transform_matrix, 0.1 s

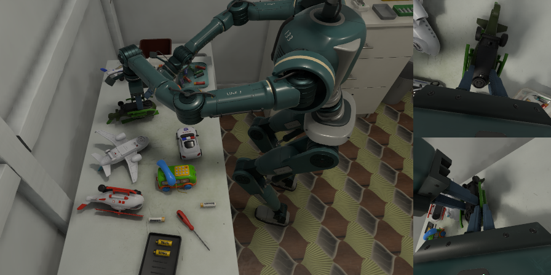R 590 197 826, 44 74 -50, 56 -67 -49, 6. L 594 249 833, 2 4 -100, 58 -81 -2, 35. Base. Camera 77 891 1614, 22 -58 -79, -93 -36 0
right matrix: 0.701 0.558 0.444 0.590 0.062 -0.668 0.742 0.197 0.711 -0.492 -0.503 0.826; gripper: 0.006
left matrix: 0.814 0.581 0.019 0.594 0.580 -0.814 0.039 0.249 0.038 -0.021 -0.999 0.833; gripper: 0.035
base: 0.000 0.000 0.000

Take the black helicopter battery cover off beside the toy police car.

right matrix: 0.700 0.558 0.445 0.590 0.062 -0.669 0.741 0.197 0.711 -0.491 -0.503 0.826; gripper: 0.000
left matrix: 0.813 0.582 0.019 0.594 0.582 -0.813 0.038 0.249 0.038 -0.020 -0.999 0.835; gripper: 0.000
